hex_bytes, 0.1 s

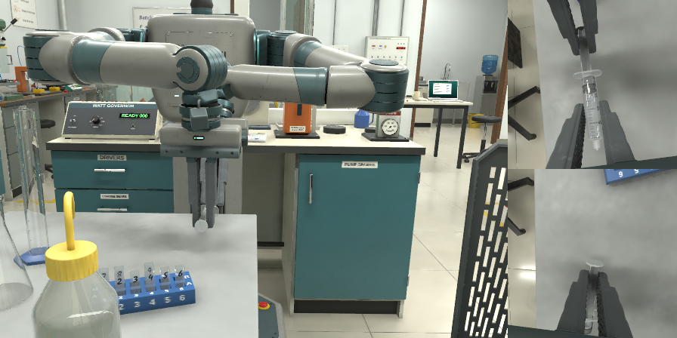R -85 266 718, 0 100 6, -100 0 6, 12. L -79 262 823, -2 88 -48, -100 1 6, 20. Base. Camera 324, 0 24 97, 100 -1 0

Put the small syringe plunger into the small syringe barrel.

7D27FF804800800800FFF800800800800800800FF5800800800
